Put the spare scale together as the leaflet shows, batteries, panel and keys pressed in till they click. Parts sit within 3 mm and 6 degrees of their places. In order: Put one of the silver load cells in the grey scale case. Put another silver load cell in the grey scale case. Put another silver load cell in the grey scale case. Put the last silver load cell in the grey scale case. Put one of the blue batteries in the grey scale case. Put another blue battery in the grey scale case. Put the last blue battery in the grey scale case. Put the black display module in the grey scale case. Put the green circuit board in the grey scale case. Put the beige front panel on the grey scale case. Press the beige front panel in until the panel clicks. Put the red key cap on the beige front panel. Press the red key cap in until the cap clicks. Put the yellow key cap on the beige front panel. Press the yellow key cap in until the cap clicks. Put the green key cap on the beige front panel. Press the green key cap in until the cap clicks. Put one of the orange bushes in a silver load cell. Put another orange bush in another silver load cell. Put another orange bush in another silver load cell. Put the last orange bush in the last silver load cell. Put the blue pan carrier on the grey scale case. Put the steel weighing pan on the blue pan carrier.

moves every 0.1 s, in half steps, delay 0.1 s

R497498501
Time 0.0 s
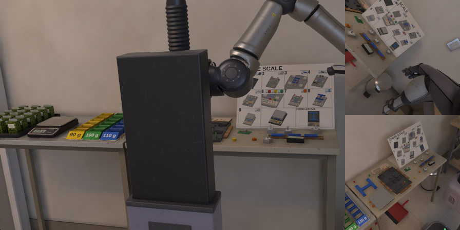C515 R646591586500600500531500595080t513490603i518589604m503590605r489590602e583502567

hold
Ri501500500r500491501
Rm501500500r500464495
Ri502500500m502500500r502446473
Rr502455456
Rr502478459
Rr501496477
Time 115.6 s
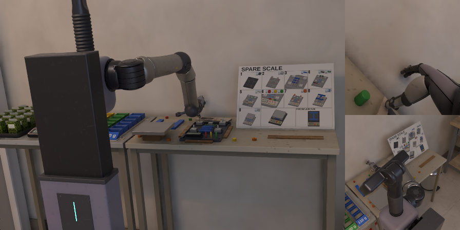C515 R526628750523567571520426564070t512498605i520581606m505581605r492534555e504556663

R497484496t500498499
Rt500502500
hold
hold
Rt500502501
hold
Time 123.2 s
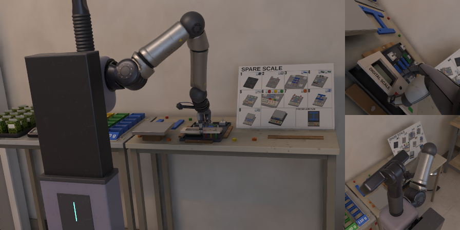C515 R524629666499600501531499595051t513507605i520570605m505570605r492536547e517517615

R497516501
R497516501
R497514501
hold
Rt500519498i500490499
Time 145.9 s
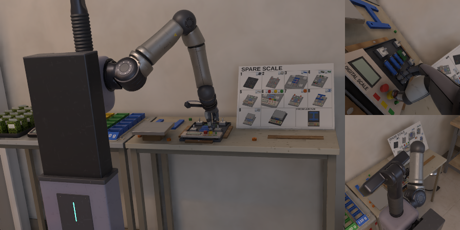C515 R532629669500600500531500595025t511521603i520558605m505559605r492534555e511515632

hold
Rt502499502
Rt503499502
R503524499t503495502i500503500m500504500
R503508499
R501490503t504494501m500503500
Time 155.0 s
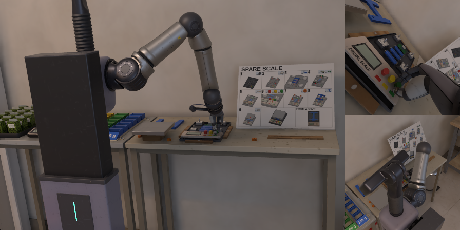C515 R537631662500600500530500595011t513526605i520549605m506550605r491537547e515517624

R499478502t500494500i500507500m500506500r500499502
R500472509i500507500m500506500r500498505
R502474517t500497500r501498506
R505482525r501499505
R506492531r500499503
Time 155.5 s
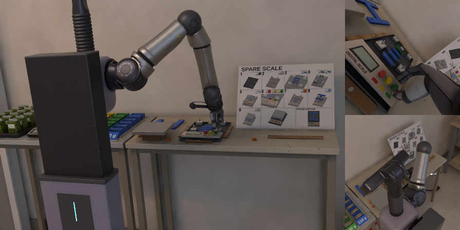C515 R537628663500600500530500595025t513520605i520557605m506558605r491535552e514515623

R504506522r500500502
R501516514
R500526504r500500501
R499528502
R500528500t499501500
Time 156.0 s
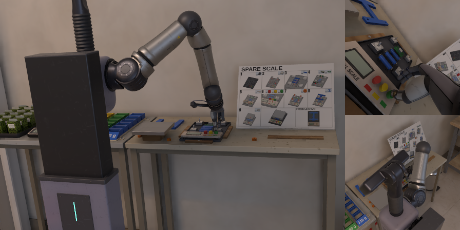C515 R538628667500600500530500595027t513519604i520558605m506558605r492534555e514516625

R501528498500502500500t500502500
hold
Rt501502501
hold
hold
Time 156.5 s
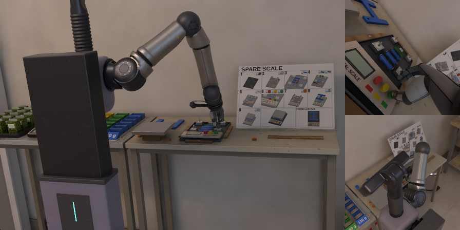C515 R537629667501600499531501595026t512519604i520558605m506558605r492534555e514516626

R503508499t502496501i500506500m500506500
R505490498502498501500t502495501
R526480489504490502500t502494501e510496448
R552476476503480499500t501494501e511500454
R582478458504468497500t500497500e513512484
R604486442501458498500t499500500e516530517
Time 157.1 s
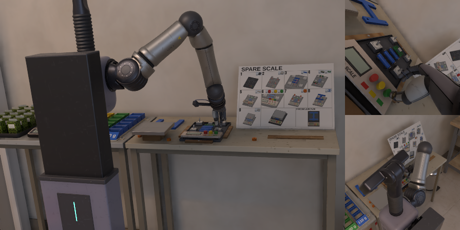C515 R541627666499600500527500596037t514514605i520564605m506564605r492534555e515516621

R618496436498452499500
R623502432497450501500
R616516433497450501500
R605532436497454501500
R578544451497464501500
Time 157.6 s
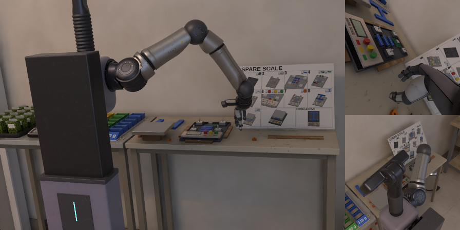C515 R563626655500600501497499600037t513514605i520564605m506564605r492534555e520526624

R554548468498474499500
R527534483
hold
hold
hold
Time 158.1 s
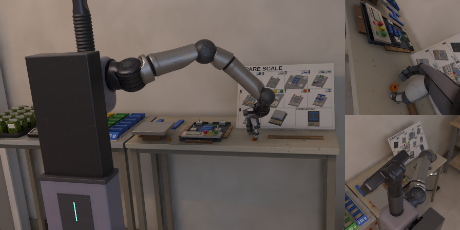C515 R574634648499600500480500598037t513514605i520564605m506564605r492534555e526542623

hold
R500514500t500505500i500497501m500497501
R498526499500498500500t500513500i500489501m500489501e507526488
R498526499i500489500m500488500e507526488
R498518499t500503499i499498499m500498499e504518493
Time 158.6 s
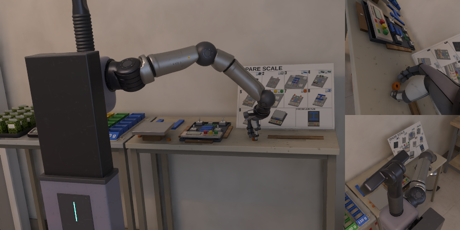C515 R574637648500600500479500598025t513521605i520558606m506559606r492534555e526544622

Rt500507498i499496499m499496499r500500499
Rt501512497i499495499m499496499r500500497
Rt501513497i499493499m499493498
hold
Ri499495498r500500498
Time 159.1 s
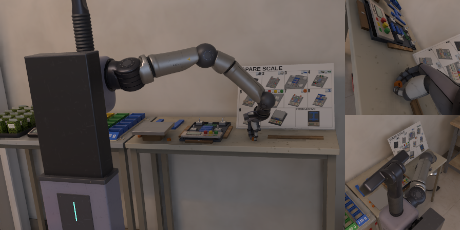C515 R574637648500600500479500598012t513528604i520553605m505553605r492534553e527546622

R500500500r500500498
R496482503500496500500i500495499r500500498
R491458509500492500500
R473436524501480498500r500500498
R452428542501468498500
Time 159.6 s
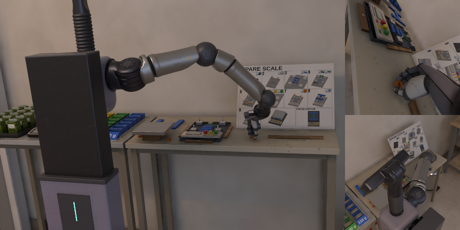C515 R574635649500600500476500597011t513529604i520552605m504553604r492534550e527544622

R435442558500458500500
R426460569500452500500r500501498e475458543
R422478574499450502500e476472544
R418490576500450500500e477480547
R418494576500450500500e477488551
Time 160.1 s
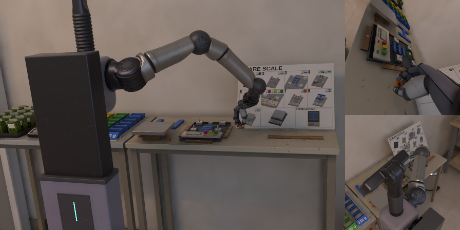C515 R562626660500600500450500586011t513529604i520552605m504553604r492535548e522534629

R418498576500450500500m501496499r500501499e476494553
R418498576500450500500e475498555
R419500575500450500500e473500554
R428502566500456500500
R442506553500464500500
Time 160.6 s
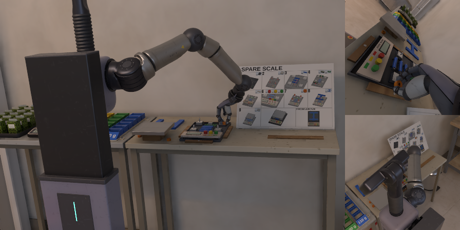C515 R546626675500600500424500565011t513529604i520552605m505553605r492536547e517532640

R461504534
hold
hold
R497498501500498500500
hold
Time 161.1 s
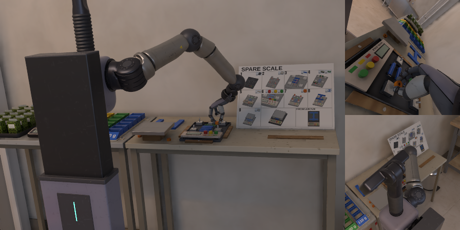C515 R540626681500600500416500555011t513529604i520552605m505553605r492536547e514532645

hold
hold
R500504496
R501510494
R501518494
R500522496
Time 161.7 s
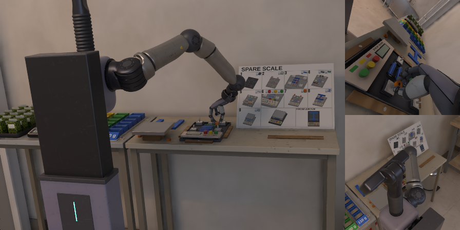C515 R541627681500600500416500554011t513529604i520552605m505553605r492536547e514533645

R499522497
R498520499
R498514499
hold
hold
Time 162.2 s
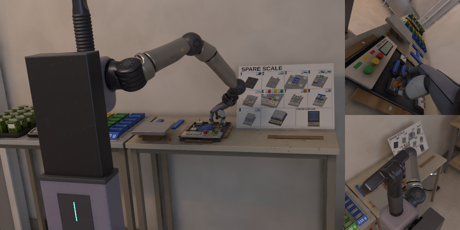C515 R541631680500600500416500554011t513529604i520552605m505553605r492536547e515536646

hold
hold
R497500501t500504499i499498499m500498499
R497502501t500499500i500499500m500499500
Rt500498500i500502500m500502500
R498498499t500497500i500503500m500503500
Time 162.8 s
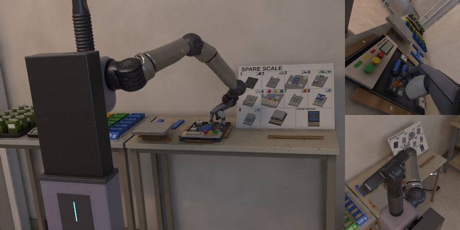C515 R541632680500600500416500554013t513527604i520552605m505553605r492536547e515537646

R498490499t500497500i500505500m500505500
R496478500t500492500i500510500m500509500r500499502
R486454501502500501500t500483500i500516500m500516500r500499504
R467434503503502504500t500476500i500522500m500522500r500500505
R432430509503504506500t500479500i500518500m500518500r500499505e473422483
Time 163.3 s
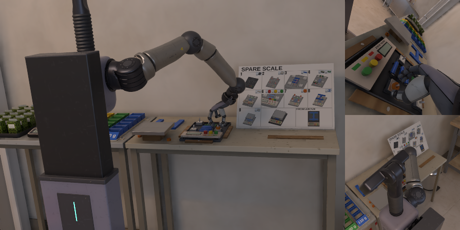C515 R540628680500600500416500554037t513516604i520565605m505566605r492535549e515535646

R398438513505504507500r500499505e467416482
R371458517507504508500t500494500e464422483
R356476518508504511500e466436486
R349488519508506511500r500500501e470450488
R348496521508506511500e476462489
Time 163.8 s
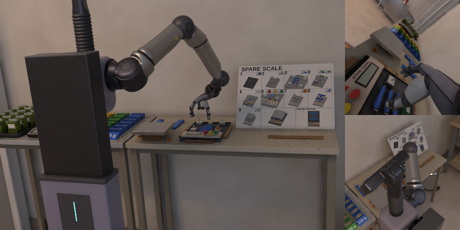C515 R519619684495600505418493557069t513498604i520580605m506581605r492534555e508519643

R346498520508506511500e483470489
R346498520506504510500e491480488
R347498518506504510500
R347498518508504511500
R347498518508506511500
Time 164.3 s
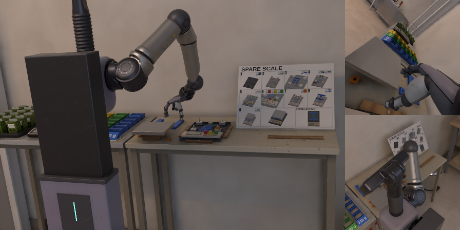C515 R490619688488599510421485559070t513498604i520580605m505581605r492534555e505514641

R346498520508506511500e536532488
R346498520508506511500e554560484
R351498520508504511500e572594480
R372496515506504510500e550582500
R394496511505502507500e504540534
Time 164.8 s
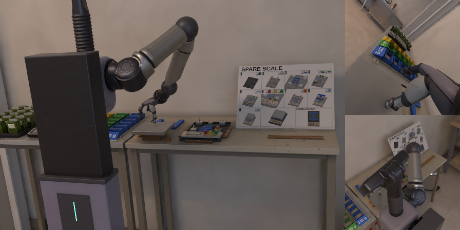C515 R460619692482597516425476561070t513498604i520580605m505581605r492534555e512521638

R411498509503502506500e459496564
R419502511504502505500
R428506511504504505500
R442508510
R463506505
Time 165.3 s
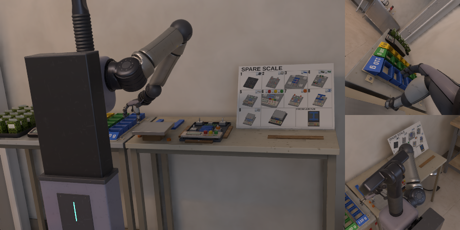C515 R443619694478596518426472562070t513498604i520580605m505581605r492534555e507523648

hold
hold
hold
hold
R497516501
R499530502
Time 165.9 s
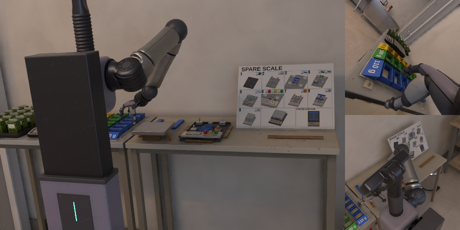C515 R440620695478596519427471562070t513498604i520580605m505581605r492534555e502522653

R501534503
R506526501
R516512495
R530504491
R540500485
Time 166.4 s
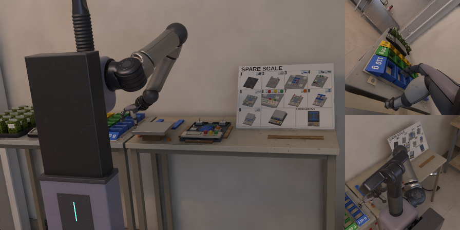C515 R441625695478596519427471562070t513498604i520580605m505581605r492534555e502526655

R544500485
R533500488
hold
R501496498500500500500t500499500
R494490499
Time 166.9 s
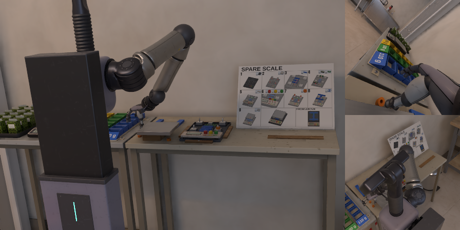C515 R448625693478596519427470562069t513499605i520580605m505581605r492534555e509528649

R492472498
R497458494
R498462495
hold
hold
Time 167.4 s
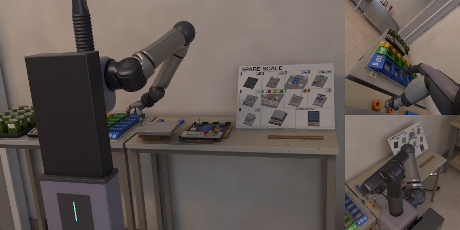C515 R447620692478596519427470562070t513498605i520580605m505581605r492534555e509524646

hold
hold
hold
R501494498495512497500t500508500i500490500m500491500
R506492497489526494500t500512500i500487500m500488500
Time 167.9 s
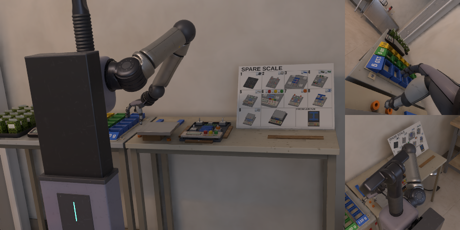C515 R447619692477596519427470562070t513498605i520580605m505581605r492534555e509524645

R509492496486536492500i500487500m500488500
R509496496483540489500t500511500i500494500
R511506497483542489500t500504500i500496500m500495500
R511518497483542489500t500503500m500496500
R508532498483542489500t500499500i500499500m500499500
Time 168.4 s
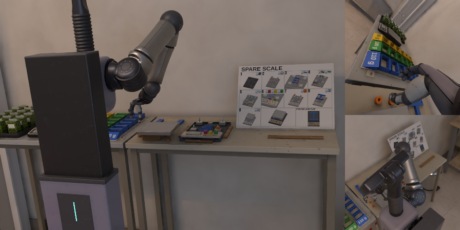C515 R449618691486598514443481580042t513512605i520566605m505567605r492534555e498514649

R507544499483542489500t500511498i499494499m500495499r500500499
R504554500483542489500t500502500i500499500m500499500r500500501
R503560499483542489500t500512498i499494499m500494499r500500499
R500560500485538490500t500497501i500502501m500501501r500500501
R500556500487534491500
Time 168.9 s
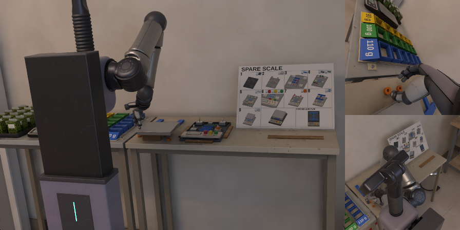C515 R451628691496600505467494594029t513519604i520561605m505562605r492534555e482514660

R498540499
Rt500497500m500501500
hold
hold
hold
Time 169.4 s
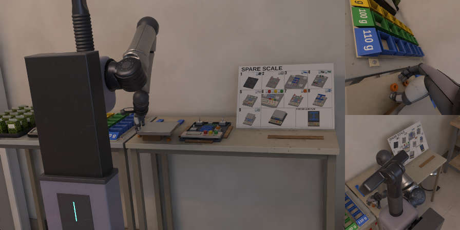C515 R451634691500600500479500598037t513514605i520564606m505564605r492534556e474518666

R499512497498502499500t500505500i500495500m500496500
R499524497t500513500i500487500m500488500
R499526497m500488500
R501518498t500504499i500497499m500498499r500500499
Rt500501500i500497500m500497500r500500499
Rt500501500i500498500m500498500
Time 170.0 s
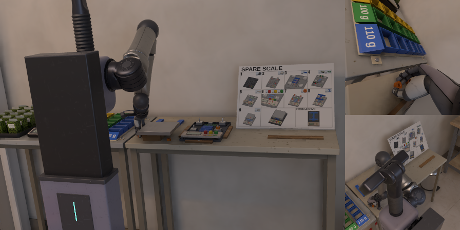C515 R451637691500600500479500598015t513525605i520552606m505554605r492534556e473521668

Rt500505499i499495499m500495499
Rt501510497i499494498m500494498r500500497
Rt501511497i499493498
R500500500
R501480503i499495499m499495498r500500498
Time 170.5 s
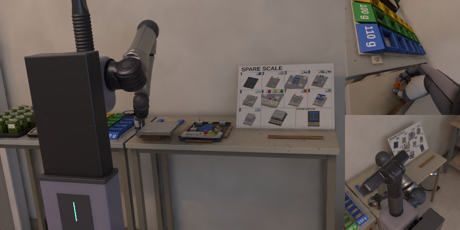C515 R451637690500600500479500598012t513527604i520550605m506552605r492534553e474521668

R504458509r500500498
R515432531t500508498i499496499r500500498
R528420558t500506498i500497499m500496499r500500498
R545424585r500500498
R558438604m500497499r500501498
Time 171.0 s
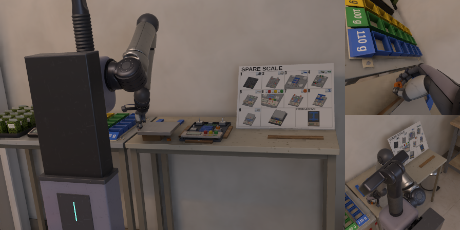C515 R453630694500600500479500598011t513527604i520550605m505552605r492534550e475514663

R571456613
R581472616
R593484609
R605492595503500499500t500507498m500496498r500501499
R621496574t500508498i499496499
